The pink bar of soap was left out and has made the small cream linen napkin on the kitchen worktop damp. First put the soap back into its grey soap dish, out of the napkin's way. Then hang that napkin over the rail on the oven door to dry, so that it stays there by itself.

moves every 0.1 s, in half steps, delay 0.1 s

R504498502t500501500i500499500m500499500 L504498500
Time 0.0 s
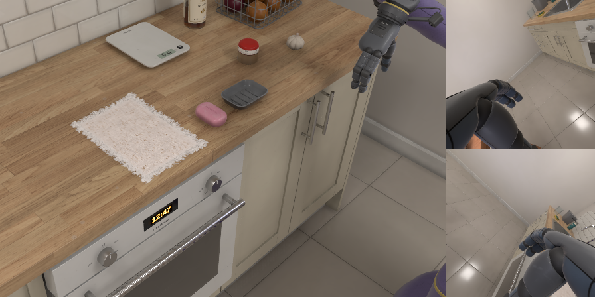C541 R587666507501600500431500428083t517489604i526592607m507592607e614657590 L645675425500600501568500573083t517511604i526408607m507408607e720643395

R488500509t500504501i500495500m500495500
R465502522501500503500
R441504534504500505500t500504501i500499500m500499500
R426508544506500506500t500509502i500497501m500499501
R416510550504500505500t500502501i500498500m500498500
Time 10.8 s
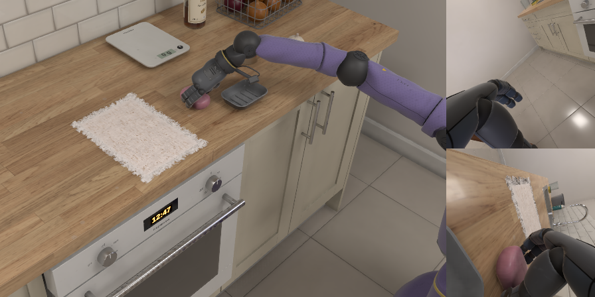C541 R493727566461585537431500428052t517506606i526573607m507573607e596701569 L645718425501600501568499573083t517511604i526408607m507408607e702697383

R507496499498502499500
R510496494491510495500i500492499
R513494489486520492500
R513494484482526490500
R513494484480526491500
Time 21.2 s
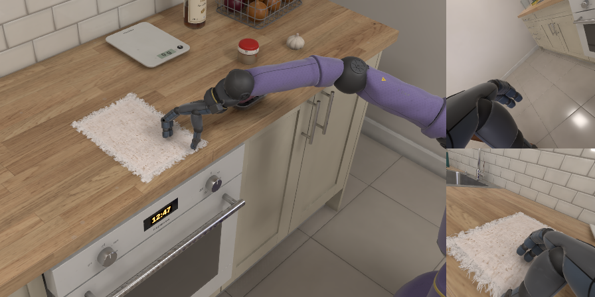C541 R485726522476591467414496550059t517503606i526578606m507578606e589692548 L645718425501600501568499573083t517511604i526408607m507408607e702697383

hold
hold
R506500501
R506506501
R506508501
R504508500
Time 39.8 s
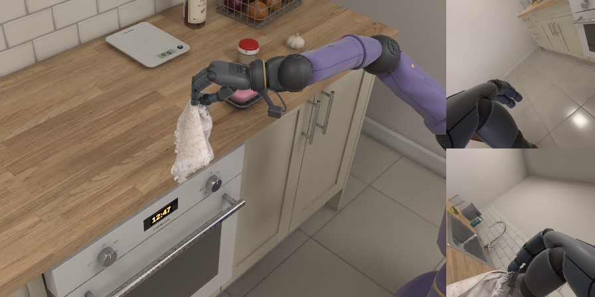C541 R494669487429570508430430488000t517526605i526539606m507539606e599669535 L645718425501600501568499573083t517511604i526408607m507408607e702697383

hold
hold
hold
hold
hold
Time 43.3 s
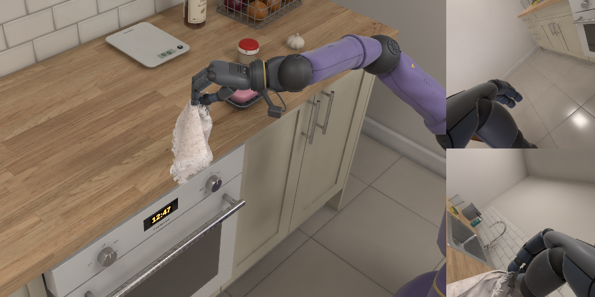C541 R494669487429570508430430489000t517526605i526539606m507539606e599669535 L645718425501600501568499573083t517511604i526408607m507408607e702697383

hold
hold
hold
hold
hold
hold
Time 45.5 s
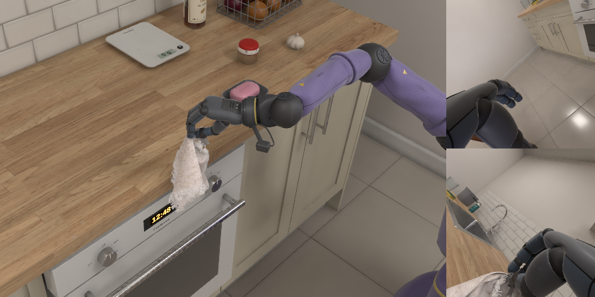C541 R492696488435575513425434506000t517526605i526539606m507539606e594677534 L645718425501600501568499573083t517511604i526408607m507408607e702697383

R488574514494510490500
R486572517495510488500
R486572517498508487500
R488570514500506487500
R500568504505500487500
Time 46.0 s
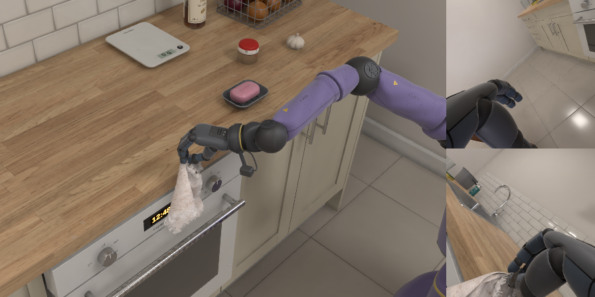C541 R489715492444581515420442515000t517526605i526539606m507539606e590683532 L645718425501600501568499573083t517511604i526408607m507408607e702697383

R511564492508492489500
R518562487512486491500
R522562485515482492500
R521558486517476493500
R517554489517472493500
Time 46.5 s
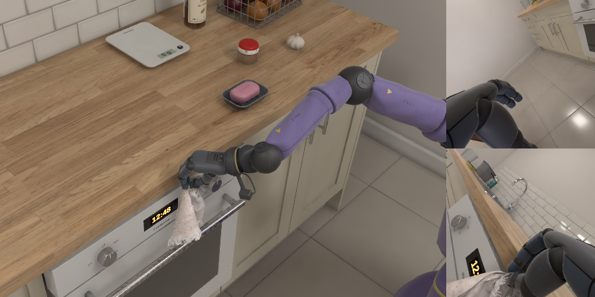C541 R490734490451585518414449504000t517526605i526539606m507539606e588688531 L645718425501600501568499573083t517511604i526408607m507408607e702697383

R514550492517468493500
R513546493516468495500
R512542495517466498500
R510542494516466500500
R510540494513466500500
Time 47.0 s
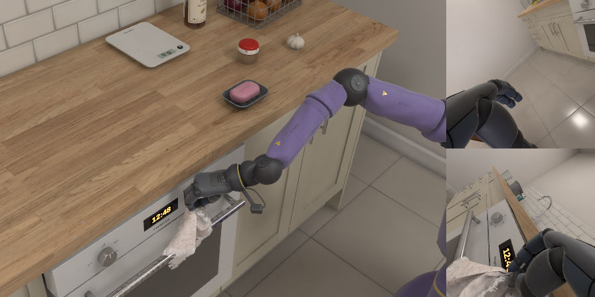C541 R493750487449584518416456468000t517526605i526539606m507539606e586693535 L645718425501600501568499573083t517511604i526408607m507408607e702697383

R511540497513466500500
R513538498512466502500
R515538494512466504500
R517536489510464503500t504534483
R521536486510464503500
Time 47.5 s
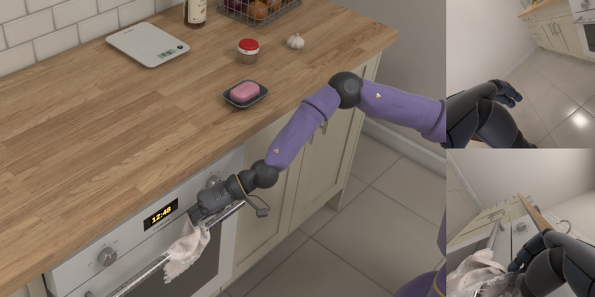C541 R495762485443581511432460438000t517526605i526539606m507539606e585700541 L645718425501600501568499573083t517511604i526408607m507408607e702697383

R529534479509468505500
R535534473506472506500
R533540472504480505500
R525546479503488504500
R516550488
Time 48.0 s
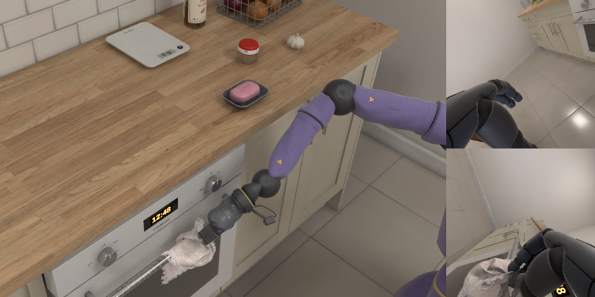C541 R502773479438578502451463421000t517527605i526539606m507539606e584710544 L645718425501600501568499573083t517511604i526408607m507408607e702697383

R504550500e494532478
R499544506e494526474
R496536507e495526477
R499520506e497518485
R501506503501500498500e499510490
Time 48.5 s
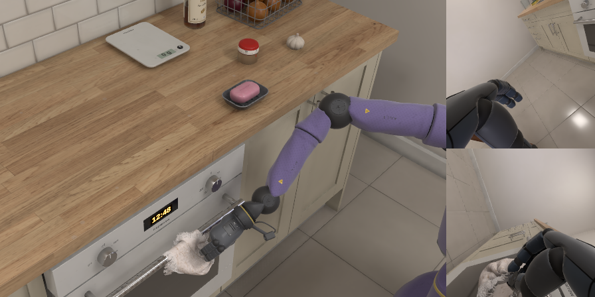C541 R502786479438578501453463420000t517527605i526539606m507539606e584717541 L645718425501600501568499573083t517511604i526408607m507408607e702697383

hold
hold
hold
hold
R501492498
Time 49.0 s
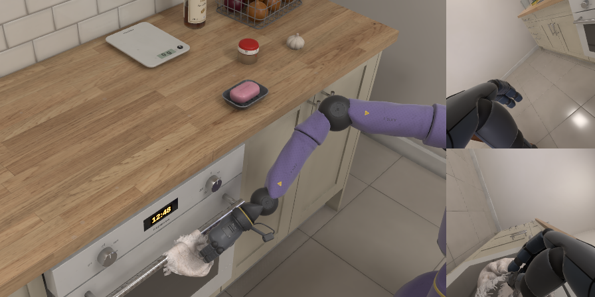C541 R502786479438579501452464420000t517527605i526539606m507539606e584717541 L645718425501600501568499573083t517511604i526408607m507408607e702697383

hold
hold
hold
hold
hold
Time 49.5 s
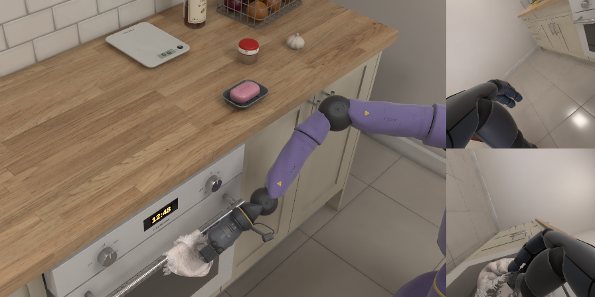C541 R502786479438579501452464420000t517527605i526539606m507539606e583717540 L645718425501600501568499573083t517511604i526408607m507408607e702697383

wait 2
R506478497
R507458495e499466493
R505446498e502458496
R501444503e503464499
R493446510e503470499
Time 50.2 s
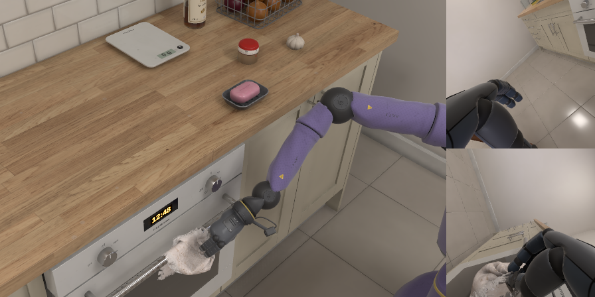C541 R502778478438579501452464420000t517527605i526539606m507539606e584711541 L645718425501600501568499573083t517511604i526408607m507408607e702697383

R487450516
R481458519
R478466524498500499500
R476478528
R474488527498500499500
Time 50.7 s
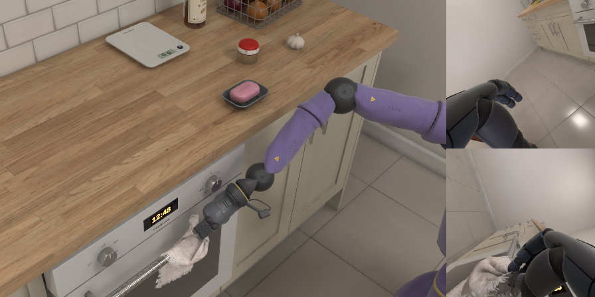C541 R497768483439579500452463420000t517527605i526539606m507539606e585705543 L645718425501600501568499573083t517511604i526408607m507408607e702697383

R478500524498500499500
R482506520496500498500
R492504511
hold
hold
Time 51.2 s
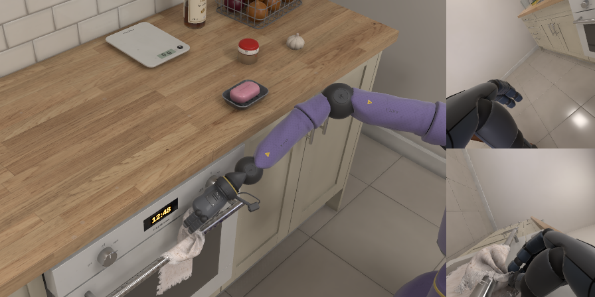C541 R492769488440580499452462421000t517527605i526539606m507539606e585710545 L645718425501600501568499573083t517511604i526408607m507408607e702697383

hold
hold
hold
hold
R506496501
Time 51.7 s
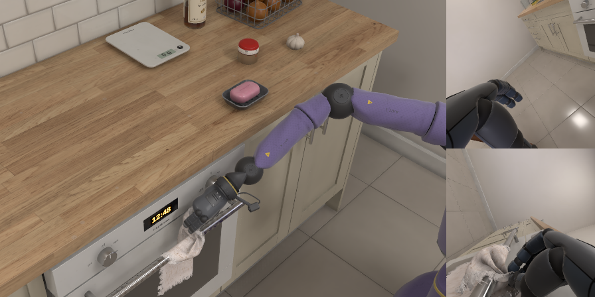C541 R492769488440580499452462421000t517527605i526539606m507539606e585710545 L645718425501600501568499573083t517511604i526408607m507408607e702697383

hold
R504494502
hold
hold
hold
hold
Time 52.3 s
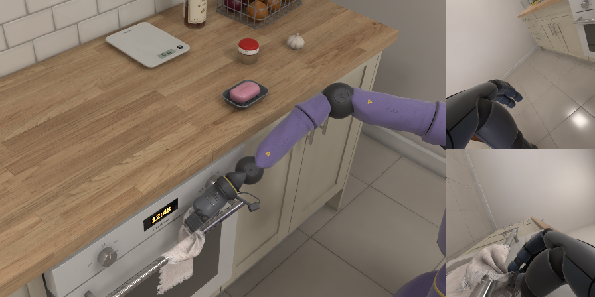C541 R492769488440580499452462421000t517527605i526539606m507539606e585710545 L645718425501600501568499573083t517511604i526408607m507408607e702697383

hold
hold
hold
hold
hold
hold
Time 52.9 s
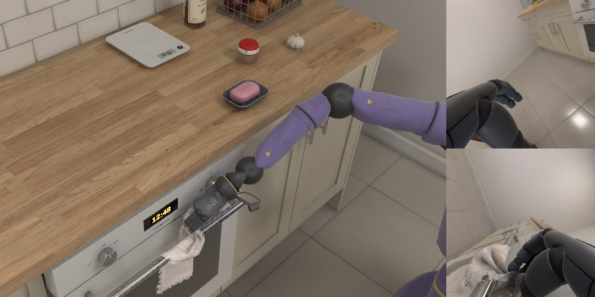C541 R492769488440580499452462421000t517527605i526539606m507539606e585710545 L645718425501600501568499573083t517511604i526408607m507408607e702697383

hold
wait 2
R516494488502500501500
R529494477504500502500
R534498471504500505500
R533506472
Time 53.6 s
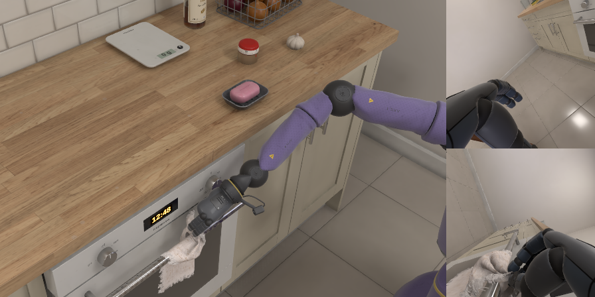C541 R496769485439579500452463420000t517527605i526539606m507539606e585708544 L645718425501600501568499573083t517511604i526408607m507408607e702697383

R529516475
R525524479
R519528485
R514528492
R508528498
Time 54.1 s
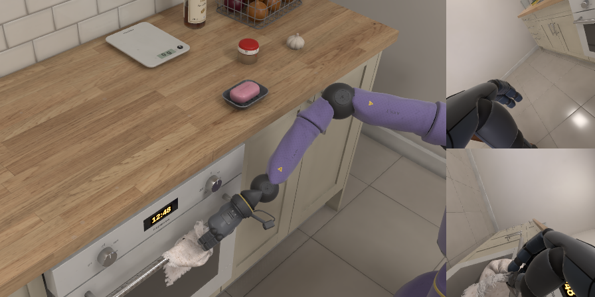C541 R502777479438579501452463420000t517527605i526539606m507539606e584710542 L645718425501600501568499573083t517511604i526408607m507408607e702697383

R504526500
R502514501
hold
hold
hold
